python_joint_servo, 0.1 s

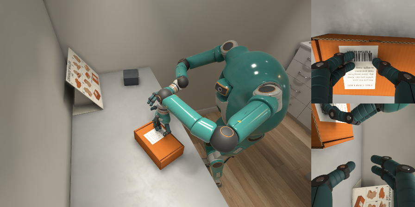R joints 66 34 -57 114 3 -55 63, 551 82 150, 78 57 -27, 23 14 96, 30, tips 0 -24 145, 12 23 146, -12 23 146. L joints 87 62 -64 99 87 -91 1, 503 211 87, 2 2 -100, -58 82 0, 33, tips 0 26 145, 12 -24 146, -12 -23 146. Torso joints 455. Base. Camera 564 807 831, -3 -74 -68, -100 3 2
right.servo_j([1.160, 0.597, -0.996, 1.996, 0.049, -0.965, 1.093])
right.gripper.move(0.030)
right.move_thumb(0.000, -0.024, 0.145)
right.move_index(0.012, 0.023, 0.146)
right.move_middle(-0.012, 0.023, 0.146)
left.servo_j([1.515, 1.083, -1.125, 1.732, 1.524, -1.588, 0.022])
left.gripper.move(0.033)
left.move_thumb(0.000, 0.026, 0.145)
left.move_index(0.012, -0.024, 0.146)
left.move_middle(-0.012, -0.023, 0.146)
torso.move(0.455)
base.move(0.000, 0.000, 0.000)

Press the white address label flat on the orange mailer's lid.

right.servo_j([1.163, 0.598, -0.994, 2.001, 0.050, -0.970, 1.092])
left.servo_j([1.530, 1.090, -1.115, 1.732, 1.541, -1.610, 0.019])
left.gripper.move(0.034)
left.move_thumb(0.000, 0.027, 0.146)
left.move_index(0.012, -0.025, 0.147)
left.move_middle(-0.012, -0.026, 0.147)
